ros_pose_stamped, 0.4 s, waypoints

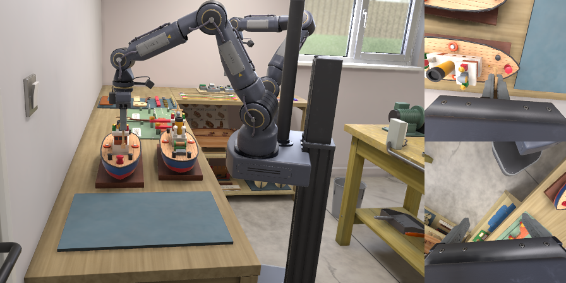R 228 -421 324, 0 1 -100, 43 90 1, 110. L 505 290 202, 0 0 -100, -36 93 0, 6. Base. Camera 4 1571 563, 14 -95 -28, -98 -17 6
right_pose: {position: {x: 0.2280, y: -0.4207, z: 0.3242}, orientation: {x: 0.219, y: 0.976, z: 0.003, w: 0.000}}
right_gripper: {position: 0.1100}
left_pose: {position: {x: 0.5046, y: 0.2904, z: 0.2023}, orientation: {x: 0.184, y: -0.983, z: 0.001, w: 0.001}}
left_gripper: {position: 0.0055}
base: {forward: 0.0000, left: 0.0000, turn_left: 0.000}

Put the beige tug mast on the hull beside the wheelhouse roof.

right_pose: {position: {x: 0.2279, y: -0.4208, z: 0.3242}, orientation: {x: 0.219, y: 0.976, z: 0.003, w: 0.000}}
left_pose: {position: {x: 0.5211, y: 0.2744, z: 0.1847}, orientation: {x: 0.176, y: -0.984, z: 0.000, w: -0.001}}
left_gripper: {position: 0.0000}
base: {forward: 0.0002, left: 0.0000, turn_left: 0.000}
